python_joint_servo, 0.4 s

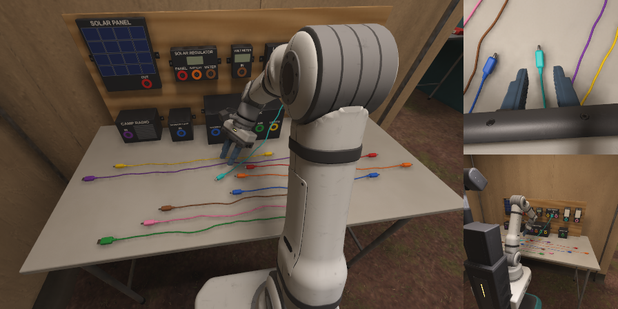R joints 1 16 110 26 73 -134, 472 88 76, -26 43 -86, 85 52 0, 31. Torso joints 274. Base. Head -8 44. Camera 5 138 550, 71 -10 -70, -14 -99 0
arm.servo_j([0.016, 0.287, 1.915, 0.460, 1.272, -2.345])
arm.gripper.move(0.031)
torso.move(0.274)
base.move(0.000, 0.000, 0.000)
head.move(-0.141, 0.769)

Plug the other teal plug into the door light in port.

arm.servo_j([-0.030, 0.320, 2.013, 0.500, 1.141, -2.376])
